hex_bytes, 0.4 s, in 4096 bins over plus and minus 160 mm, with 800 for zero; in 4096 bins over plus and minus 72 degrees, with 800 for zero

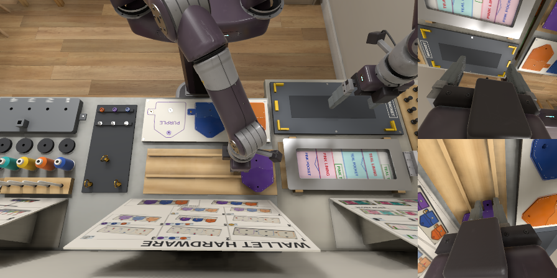R 80 655 148, 0 100 0, 2 0 100, 27. L 374 505 271, 0 100 0, -100 0 1, 94. Base. Camera 682, 0 95 32, 100 0 0

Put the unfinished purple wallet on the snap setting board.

8017FF80C800800800FFA800800800800800800000800800800
